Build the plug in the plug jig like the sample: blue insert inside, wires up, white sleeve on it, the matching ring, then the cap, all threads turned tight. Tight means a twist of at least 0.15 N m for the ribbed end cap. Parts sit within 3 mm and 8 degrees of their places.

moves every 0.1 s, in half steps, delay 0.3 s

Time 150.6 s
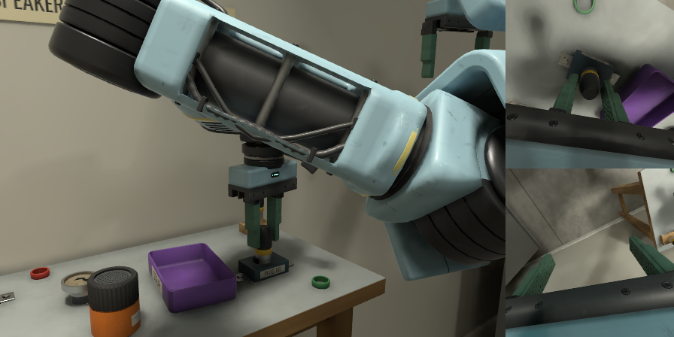C511 R589494442500600501406500466110e659471444 L501562409500600500428500430035e469487341

hold
L500500500500500500465
hold
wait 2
L500500500500514500500
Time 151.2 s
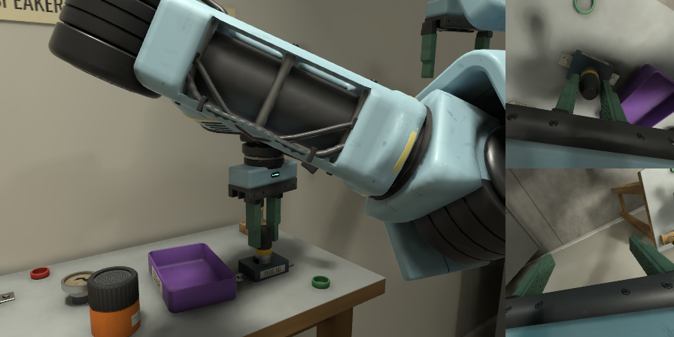C511 R589494442500600501406500466110e659471444 L501562409500600500429500430028e470487341

L500500500500536500500e496510500
L500500500500564500500
L500502500500592500500
L500502500501606502500
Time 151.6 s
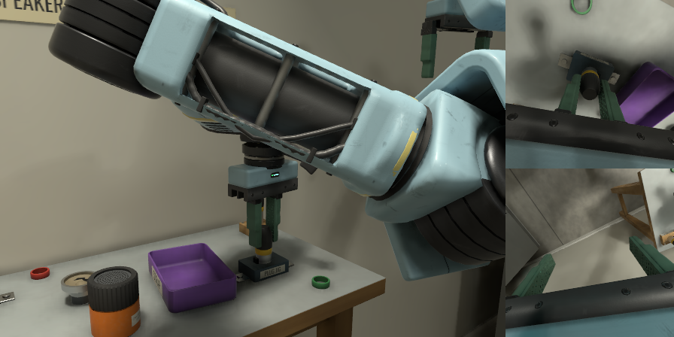C511 R589494442500600501406500466110e659471444 L501562409500600500423500436027e469487341

L500502500501612502500
L498502501499612503500e492520501
L498502501499614503500
L498502501500612500500
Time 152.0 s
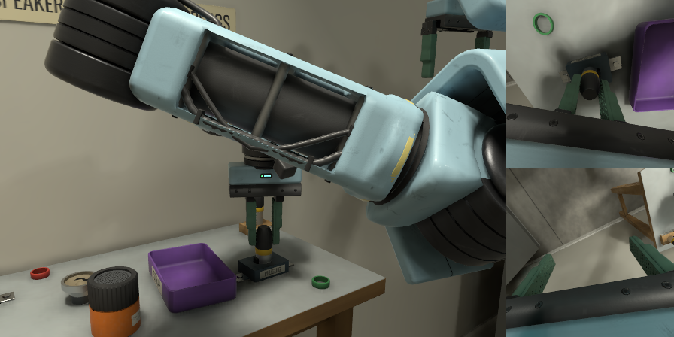C511 R589494442500600501406500466110e659471444 L501562409500600500400500501027e468489341

L498502501501612502500
L498502501501612502500
L498502501501612502500
L498500501501612502500
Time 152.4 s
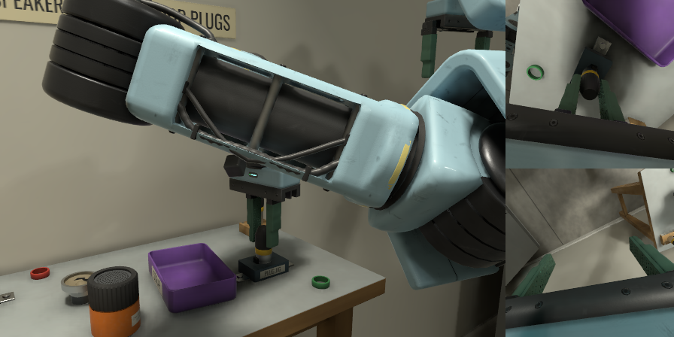C511 R589494442500600501406500466110e659471444 L501562409501600500436501577027e467493341

L498500501501614502500
L498500501501612502500e496512500
L498500501501612502500
L498500501501614502500
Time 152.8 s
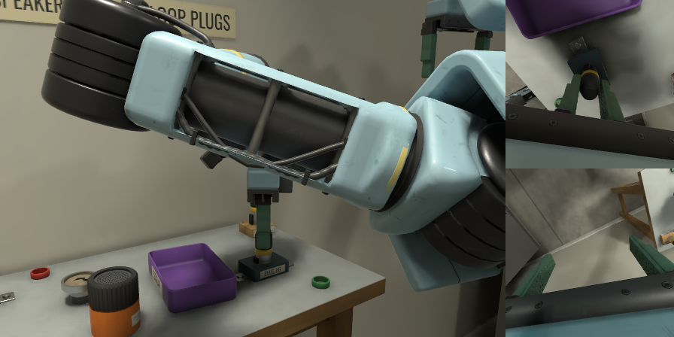C511 R589494442500600501406500466110e659471444 L501562409501600499516501599027e466494341

L500500500501614502500
L500500500501614502500
L501500497498616501500e496512502
L499500498499590503500
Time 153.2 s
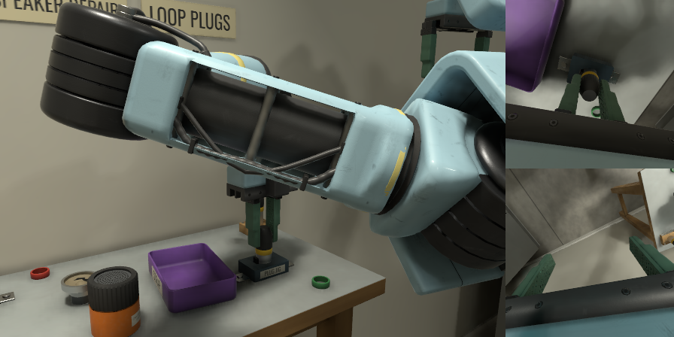C511 R589494442500600501406500466110e659471444 L500562409500600500585500553027e466496341

L497502499499544503500
hold
hold
L497502499500502500523
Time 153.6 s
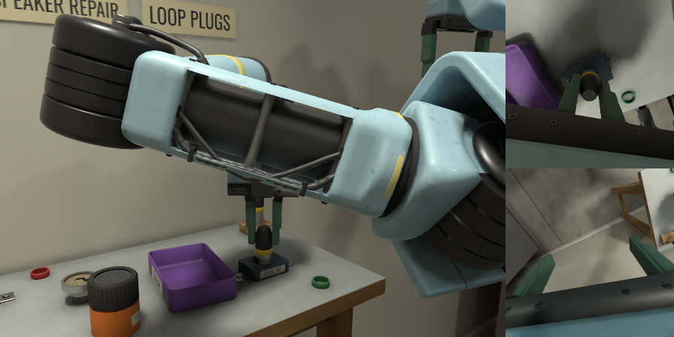C511 R589494442500600501406500466110e659471444 L501562409500600501599500485028e465498341

hold
hold
hold
L502494499
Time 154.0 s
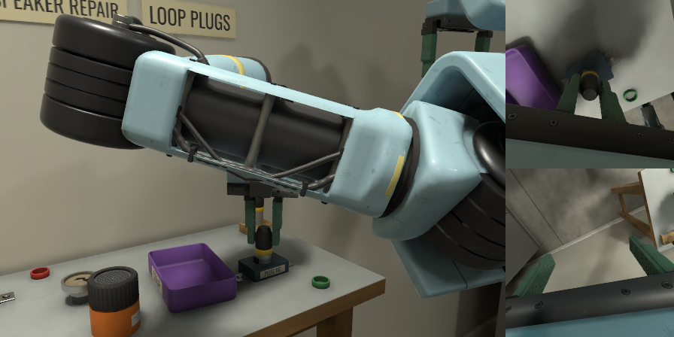C511 R589494442500600501406500466110e659471444 L501562409500600501599500483037e465498341

L502470499498492501500
L501442497500482500500
L506418489500474500500
L512410478500470500500
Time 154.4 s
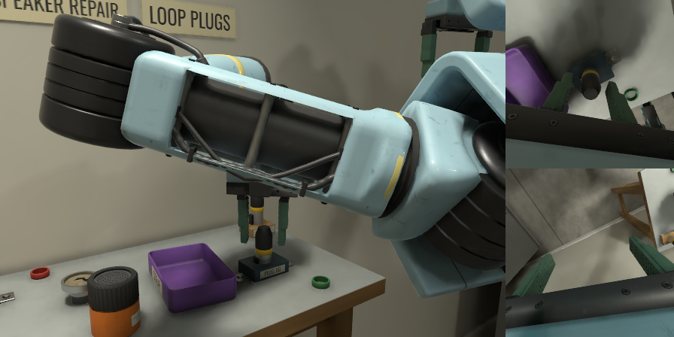C511 R589494442500600501406500466110e659471444 L501561409500600500599500483050e465498341

L523422460500474500500
L530440447500478500500
L528460452
L522474463498496501500
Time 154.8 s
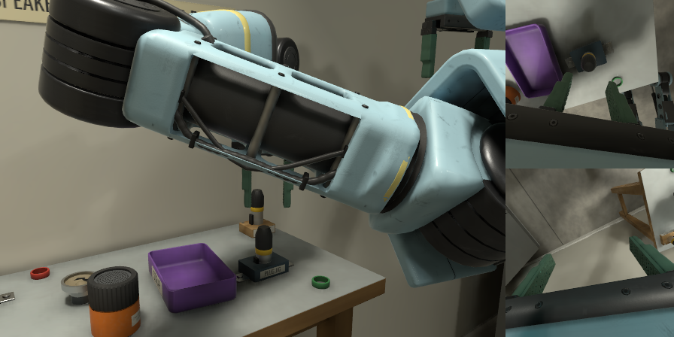C511 R589494442500600501406500466110e659471444 L503543406500600500600500503050e467492338

L511488480
hold
hold
hold
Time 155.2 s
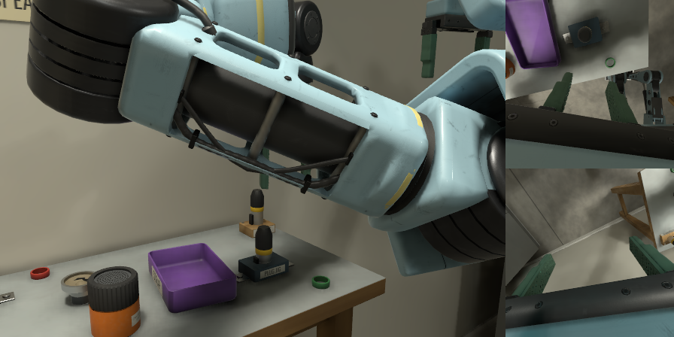C511 R589494442500600501406500466110e659471444 L508535396499600500599501511050e468491332

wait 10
L500498500
hold
hold
hold
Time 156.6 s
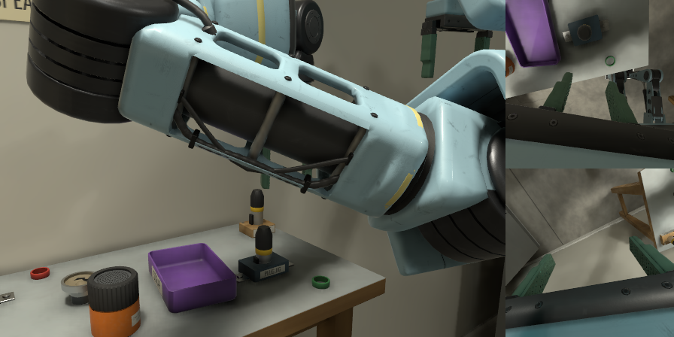C511 R589494442500600501406500466110e659471444 L508535396499600500599501511050e468490331

hold
hold
hold
hold
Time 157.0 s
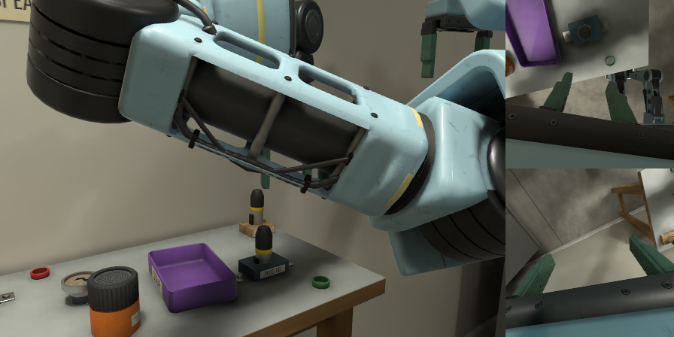C511 R589494442500600501406500466110e659471444 L508535396499600500599501511050e468490331

done
